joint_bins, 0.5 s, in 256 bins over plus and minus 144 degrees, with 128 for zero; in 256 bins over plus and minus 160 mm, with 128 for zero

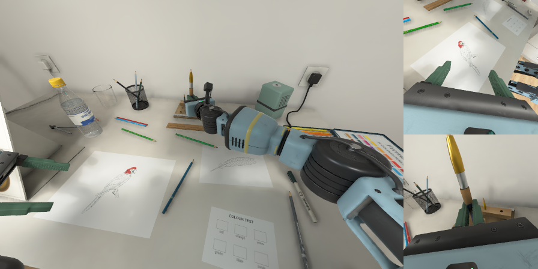R joints 119 1 -93 59 -9 -28 -83, 790 123 84, 86 51 -9, 51 -86 -3, 10. L joints 101 117 -69 133 -38 50 -67, 360 355 81, 34 -69 -64, -89 -45 1, 88. Torso joints 207. Base. Camera 258 10 368, 73 9 -68, 12 -99 0

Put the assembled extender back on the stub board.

126 128 129 127 125 129 129 0 128 128 128 128 128 128 128 204 128 128 128 128
